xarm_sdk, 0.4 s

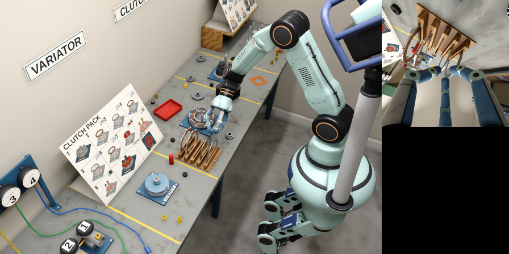R 414 13 123, 11 70 -71, -99 16 0, 20, tips 0 -18 146, 16 9 147, -16 9 147. Base. Camera 191 969 1111, 23 -67 -71, -95 -33 0
arm.set_servo_cartesian([413.7, 13.2, 122.5, 179.6, 44.8, -99.6])
arm.set_gripper_position(118)
arm.move_thumb(0.0, -17.7, 146.5)
arm.move_index(15.5, 8.8, 146.9)
arm.move_middle(-15.8, 8.8, 146.5)
base.move(0.0, 0.0, 0.0)

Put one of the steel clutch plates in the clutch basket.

arm.set_servo_cartesian([417.0, 37.3, 96.9, 179.6, 44.8, -99.6])
arm.set_gripper_position(117)
arm.move_thumb(0.0, -18.2, 146.1)
arm.move_index(16.3, 9.3, 146.8)
arm.move_middle(-15.3, 8.9, 146.4)
